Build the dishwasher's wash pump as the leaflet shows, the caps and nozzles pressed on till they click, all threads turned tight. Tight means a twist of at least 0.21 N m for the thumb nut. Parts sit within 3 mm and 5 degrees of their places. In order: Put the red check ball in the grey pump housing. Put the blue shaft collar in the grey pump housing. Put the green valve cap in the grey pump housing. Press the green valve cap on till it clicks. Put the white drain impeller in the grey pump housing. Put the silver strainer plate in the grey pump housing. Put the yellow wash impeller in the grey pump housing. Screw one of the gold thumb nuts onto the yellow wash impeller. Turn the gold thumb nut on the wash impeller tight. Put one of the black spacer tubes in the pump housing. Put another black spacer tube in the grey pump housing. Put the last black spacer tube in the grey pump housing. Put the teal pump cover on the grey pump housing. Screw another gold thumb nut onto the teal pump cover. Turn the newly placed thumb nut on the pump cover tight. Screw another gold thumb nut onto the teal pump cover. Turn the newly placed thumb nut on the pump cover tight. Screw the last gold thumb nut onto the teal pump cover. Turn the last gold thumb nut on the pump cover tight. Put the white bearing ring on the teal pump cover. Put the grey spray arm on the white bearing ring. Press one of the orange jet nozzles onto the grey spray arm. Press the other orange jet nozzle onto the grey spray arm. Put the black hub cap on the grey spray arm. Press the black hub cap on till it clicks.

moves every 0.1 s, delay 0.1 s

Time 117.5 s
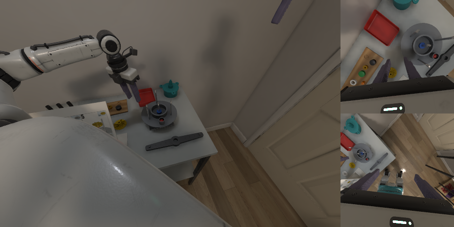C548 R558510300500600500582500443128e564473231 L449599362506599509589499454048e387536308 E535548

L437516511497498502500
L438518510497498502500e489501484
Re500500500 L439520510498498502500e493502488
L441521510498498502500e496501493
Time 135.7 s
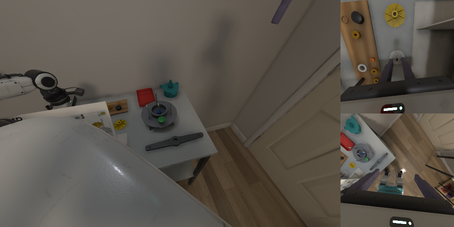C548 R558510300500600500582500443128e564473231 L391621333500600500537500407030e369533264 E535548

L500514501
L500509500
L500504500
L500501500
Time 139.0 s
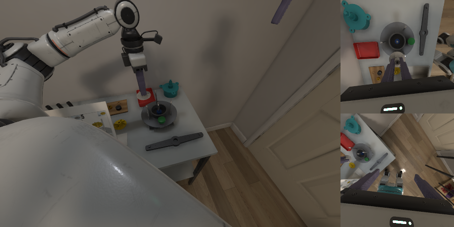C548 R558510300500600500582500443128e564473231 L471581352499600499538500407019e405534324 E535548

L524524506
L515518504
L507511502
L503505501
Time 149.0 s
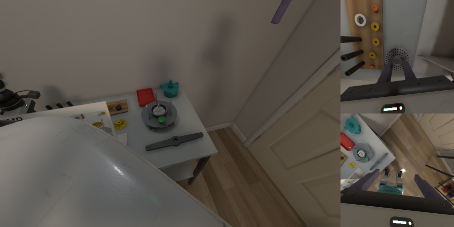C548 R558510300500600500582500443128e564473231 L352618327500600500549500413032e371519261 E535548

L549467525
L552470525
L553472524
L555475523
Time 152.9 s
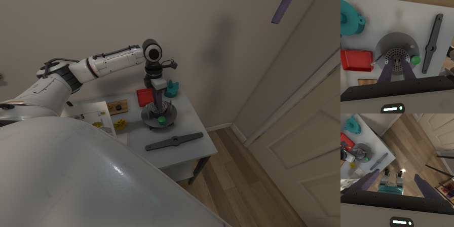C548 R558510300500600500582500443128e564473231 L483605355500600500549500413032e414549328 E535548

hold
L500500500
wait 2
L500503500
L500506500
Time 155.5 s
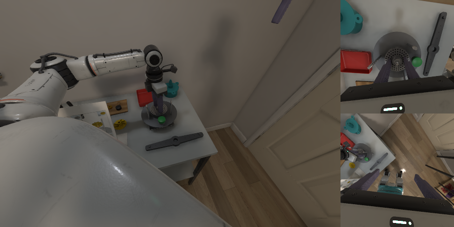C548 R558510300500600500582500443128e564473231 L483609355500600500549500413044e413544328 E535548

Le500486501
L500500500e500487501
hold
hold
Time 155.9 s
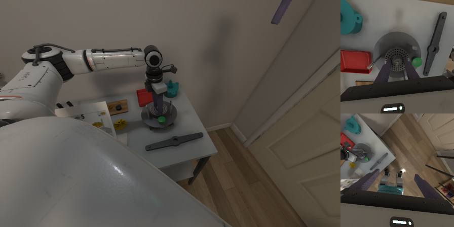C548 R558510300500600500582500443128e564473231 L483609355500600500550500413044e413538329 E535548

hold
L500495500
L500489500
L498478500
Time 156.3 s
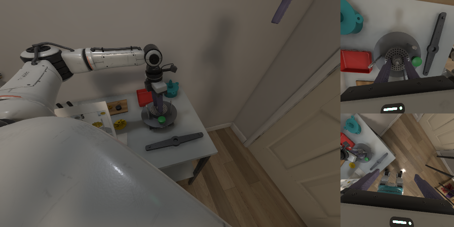C548 R558510300500600500582500443128e564473231 L483608355500600500550500413044e413538328 E535548

L496468499
L489463498500501500500
L480464496500502500486
L470471494499502500500
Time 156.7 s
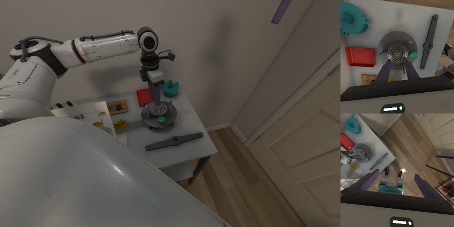C548 R558510300500600500582500443128e564473231 L480594354500600501549500413044e411535327 E535548

L462480493499503501500
L453492491500504501500
L447504490500504500500
L445516490500504500500
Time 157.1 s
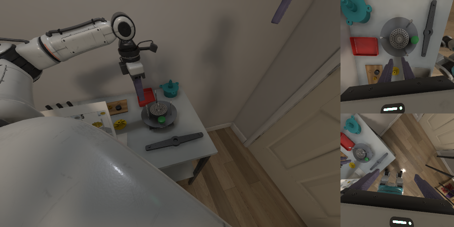C548 R558510300500600500582500443128e564473231 L462587351500600500544500410030e398533319 E535548

L446526490500504501500
L450535491499503501500
L455539492499503500500
Re501500500 L463539493500503500500e482503469
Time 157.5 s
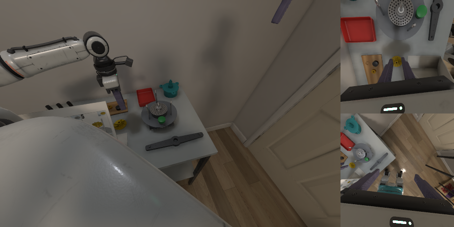C548 R558510300500600500582500443128e564473231 L439600347500600500539500408030e382536301 E535548

L471536494
L481528497500501500500
L488520498500501501500
L493512499
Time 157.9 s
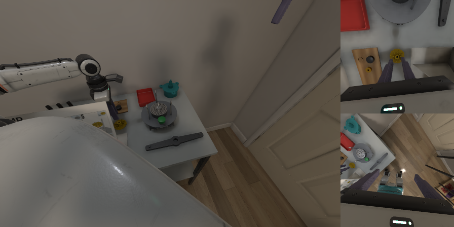C548 R558510300500600500582500443128e564473231 L428614345500600500537500407030e376536291 E535548

L497505499
hold
hold
L501503500
L501506500
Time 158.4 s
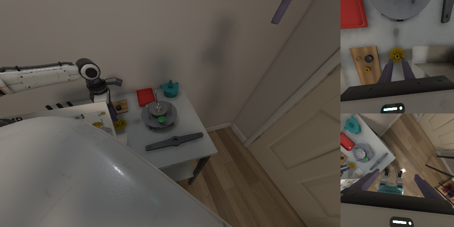C548 R558510300500600500582500443128e564473231 L426616344500600500536500407030e376536290 E535548

L500511500
L500516500
L500519500
L500520500
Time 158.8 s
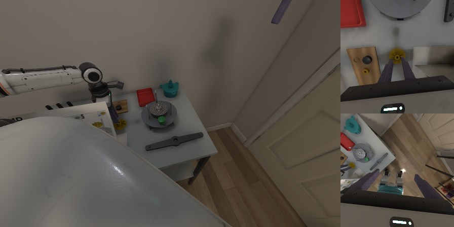C548 R558510300500600500582500443128e564473231 L427621344499600500536500407030e376536291 E535548

L500516500
L501510500
L501504500
L500501500
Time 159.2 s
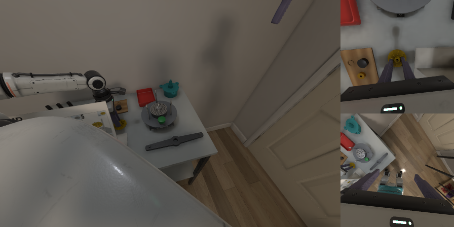C548 R558510300500600500582500443128e564473231 L427628344499600500536500407030e377536293 E535548

hold
L499500500500500500480
hold
L500501500
hold
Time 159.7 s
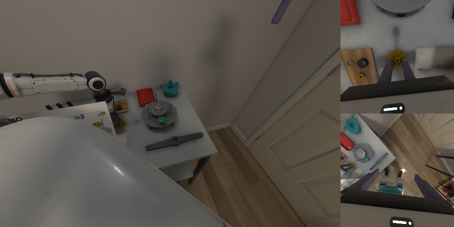C548 R558510300500600500582500443128e564473231 L427628344500600500536500407021e377536293 E535548

hold
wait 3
L500496500
L501490500
L503479502
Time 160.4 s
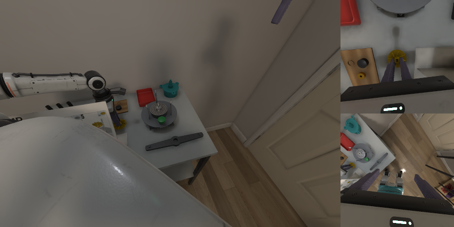C548 R558510300500600500582500443128e564473231 L427627344499600500536500407019e377536293 E535548

L506468505
L514460509
L523456514
L533457519
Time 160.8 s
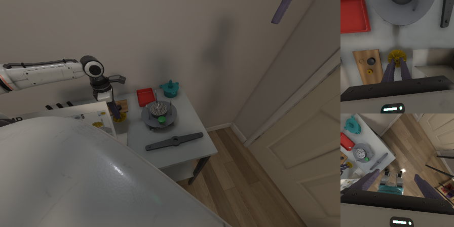C548 R558510300500600500582500443128e565473231 L431612347500600500536501407019e378535294 E535548

L541461521
L549469519
L554476515500499499500
Re500500501 L558483510e538493537
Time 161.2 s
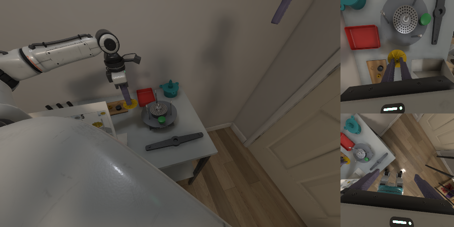C548 R558510300500600500582500443128e564473231 L450597355500600500536500407019e388536309 E535548

L559488505
L553493499501500500500
L545499495
L533502495
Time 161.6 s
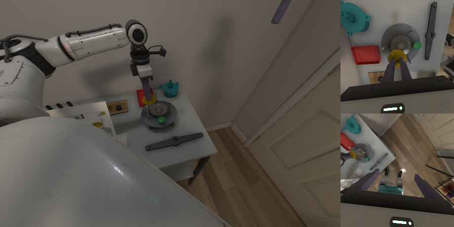C548 R558510300500600500582500443128e564473231 L474592356499600500537500407019e405533324 E535548

L522503495
L512502497
L505501499
hold
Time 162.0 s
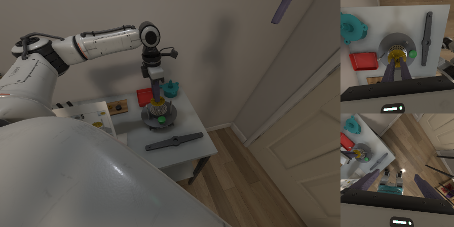C548 R558510300500600500582500443128e564473231 L483593355500600500537500407019e412533328 E535548

hold
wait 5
L500503500
L500507499
L500511499
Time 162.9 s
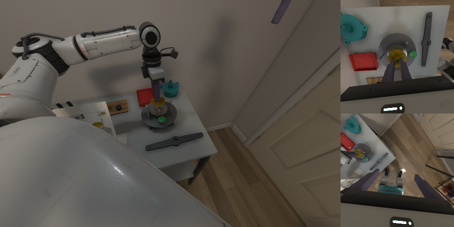C548 R558510300500600500582500443128e564473231 L483594355500600500537500407019e413533328 E535548

L499514500
L500516500
L500517500
L500513500
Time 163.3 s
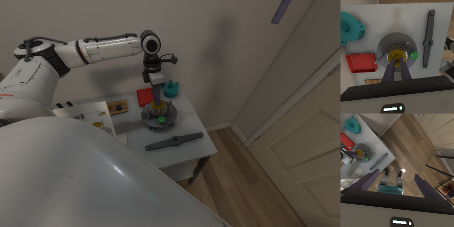C548 R558510300500600500582500443128e564473231 L483599355500600500537500407019e412535328 E535548

L500509500
hold
L500501500
hold
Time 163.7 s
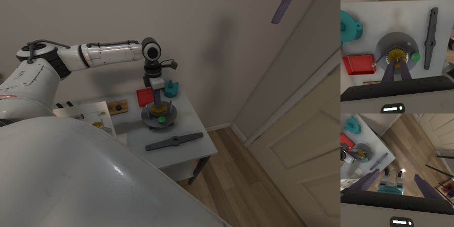C548 R558510300500600500582500443128e564473231 L483604355500600500537500407018e412536328 E535548

hold
L500500500500499501512
hold
L500500500500500500500
hold
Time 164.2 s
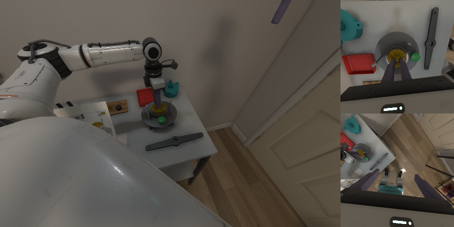C548 R558510300500600500582500443128e564473231 L483604355499600500538500408018e413536328 E535548

hold
hold
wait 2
L500495500
L500490500
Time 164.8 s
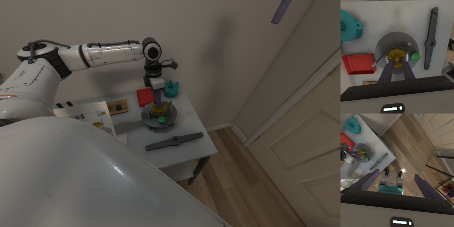C548 R558510300500600500582500443128e564473231 L483603355500600500538500407030e412536328 E535548

L500485500
L498483500500499500500
L492487502500495500500e495493497
L485493504500489500507
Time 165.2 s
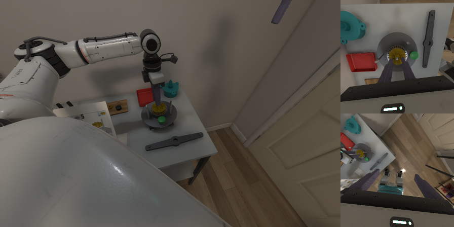C548 R558510300500600500582500443128e564473231 L482597355500600500539500408030e412535328 E535548

L474498506499482500500
L466500508499476500500
L460503510500472500500
L457505511500470500500
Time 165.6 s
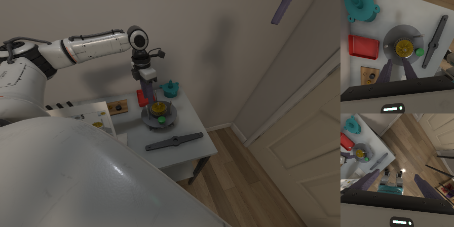C548 R558510300500600500582500443128e565473231 L470596358500600500565500424037e405534324 E535548

L455507511500469500500
L455508511500468500500
L456509511500468501500
L456510511500469501500
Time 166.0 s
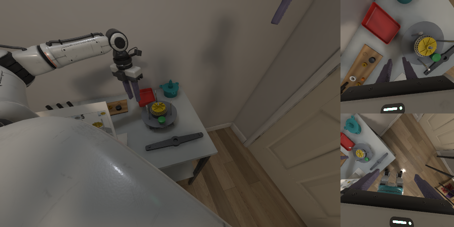C548 R558510300500600500582500443128e565473231 L450599363501600500593499462037e394536315 E535548

L456512511500469500500
L456513511500469500500
L456514510500470501500
L457516511501470501500
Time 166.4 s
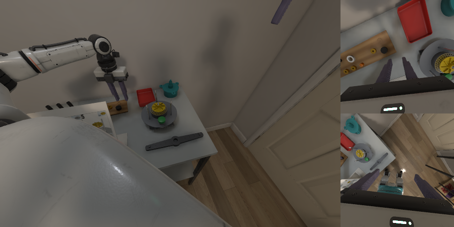C548 R558510300500600500582500443128e565473231 L431605367500600499600500508037e387536308 E535548

L458518511501470500500
L459518510500471500500
L463518509500474500500
L468518508500478501500
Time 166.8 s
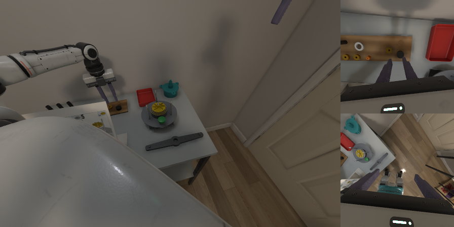C548 R558510300500600500582500443128e565473231 L413612372500600500586500551037e384536304 E535548

L477514505500484501500
L486510504501490500500
L492506502501495500500
L496503501500498500500
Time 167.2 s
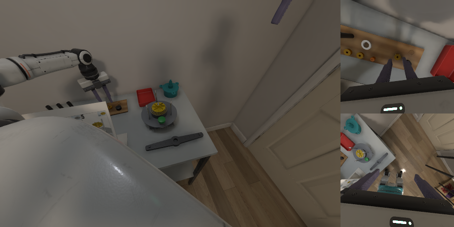C548 R558510300500600500582500443128e565473231 L404618374500600500573500568037e383536303 E535548

L499501500500499500500
hold
hold
hold
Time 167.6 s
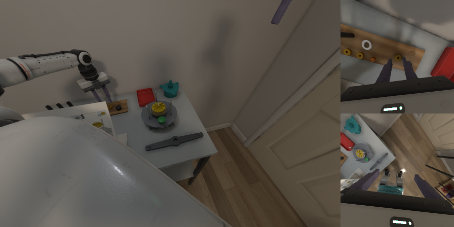C548 R558510300500600500582500443128e565473231 L403618374500600500572500569037e383536303 E535548

L501502502
L502505503
L502509502
L501512501
L500516500
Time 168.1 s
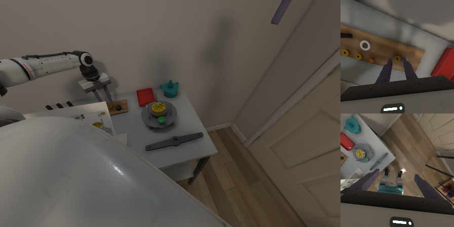C548 R558510300500600500582500443128e565473231 L404621375500600500572500569037e384536304 E535548

L500518500
L500515500
L500510501
hold
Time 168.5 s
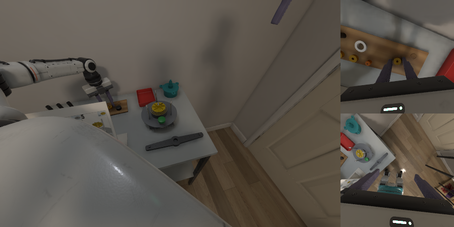C548 R558510300500600500582500443128e565473231 L404628375500600500572500569037e385537306 E535548

hold
hold
L500500500500500500477
hold
L500501500
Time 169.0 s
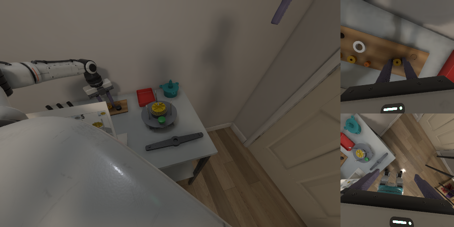C548 R558510300500600500582500443128e565473231 L404629375500600500572500569037e385537306 E535548

hold
hold
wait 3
L500496499
L500492499
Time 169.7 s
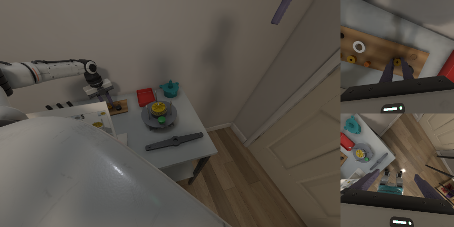C548 R558510300500600500582500443128e565473231 L404629375500600500572500569025e385537306 E535548

L503488499500499500500
L509485499500498500500
L519481496500496501500
L529478493500493500500
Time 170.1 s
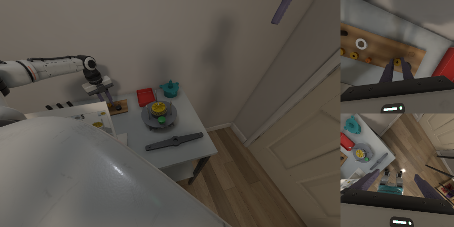C548 R558510300500600500582500443128e565473231 L406623374500600500571500571025e385537305 E535548

L539476490500490500500
L546474488500489500500
L551474488500488500500
L553476487499488499500
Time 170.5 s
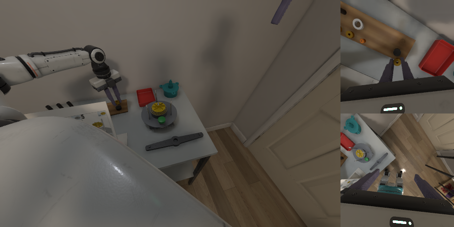C548 R558510300500600500582500443128e565473231 L424612370499600501559500580025e385536305 E535548

L553477487499487499500
L553478487499487499500
L554480487500487500500
L555482486500487500500
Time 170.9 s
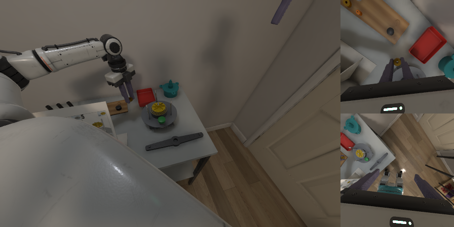C548 R558510300500600500582500443128e565473231 L447602364500600500543500590025e391537312 E535548

Re500500499 L555485486500486500500e528497524
L553488487499486499500e530495523
L548491488500488499500
L541495489500490499500
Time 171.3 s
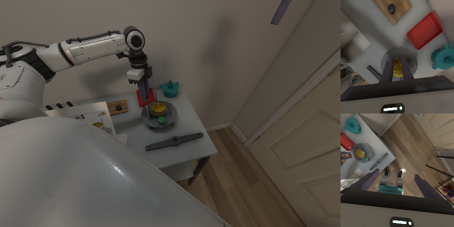C548 R558511300500600500582500443128e564473231 L471596358500600500524500597025e403536323 E535548

L530499492500493500500
L520501495500495500500
L511501498500497499500
L505500499
